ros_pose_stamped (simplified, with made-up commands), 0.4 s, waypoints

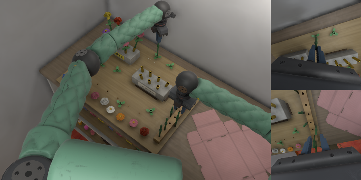R 631 -70 993, 0 0 -100, -36 -93 0, 27. L 1059 140 964, 1 0 -100, -78 -63 0, 7. Base. Camera 6 -60 2017, 54 17 -83, 31 -95 0
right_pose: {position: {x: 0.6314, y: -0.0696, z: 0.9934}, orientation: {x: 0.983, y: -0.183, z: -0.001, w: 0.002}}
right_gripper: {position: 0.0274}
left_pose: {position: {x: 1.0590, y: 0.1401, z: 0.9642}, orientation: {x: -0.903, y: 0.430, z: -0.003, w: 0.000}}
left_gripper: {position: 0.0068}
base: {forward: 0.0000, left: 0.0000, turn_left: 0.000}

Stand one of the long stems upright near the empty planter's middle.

left_pose: {position: {x: 1.0563, y: 0.1336, z: 0.9646}, orientation: {x: -0.903, y: 0.430, z: -0.002, w: -0.001}}
left_gripper: {position: 0.0000}
base: {forward: 0.0000, left: -0.0001, turn_left: 0.000}
